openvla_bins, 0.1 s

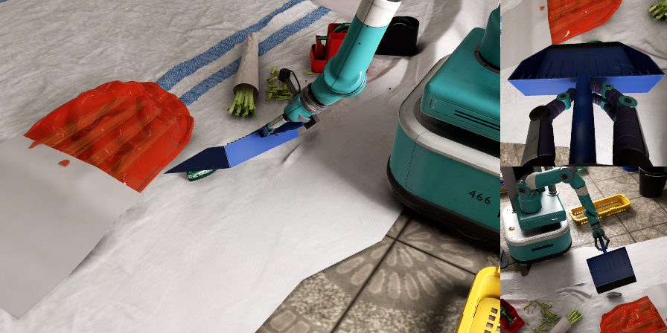R 47 -79 1513, -60 42 68, 62 -29 73, 16, tips 0 -15 121, 10 15 122, -10 14 122. Camera 1151, 1 -76 -65

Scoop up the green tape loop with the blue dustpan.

135 132 131 138 124 118 2 128 128 128 128 128 128 128 128 128
